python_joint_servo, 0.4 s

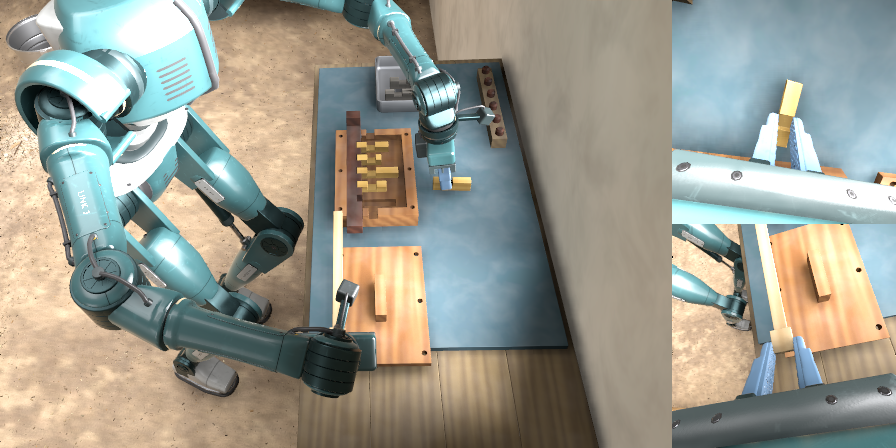R joints 77 51 -77 56 -64 98 -104, 511 -345 890, -21 55 -81, 94 34 -1, 23. L joints 77 16 -82 70 67 -86 69, 575 79 838, 16 4 -99, 28 -96 0, 15. Torso joints 342. Base. Camera 714 -782 1756, -25 58 -77, 94 34 -5
right.servo_j([1.337, 0.896, -1.335, 0.971, -1.112, 1.714, -1.816])
right.gripper.move(0.023)
left.servo_j([1.336, 0.286, -1.423, 1.225, 1.177, -1.506, 1.208])
left.gripper.move(0.015)
torso.move(0.342)
base.move(0.000, 0.000, 0.000)

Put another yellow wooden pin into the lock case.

right.servo_j([1.338, 0.896, -1.335, 0.970, -1.111, 1.715, -1.816])
right.gripper.move(0.007)
left.servo_j([1.395, 0.278, -1.393, 1.405, 1.210, -1.638, 1.381])
left.gripper.move(0.007)
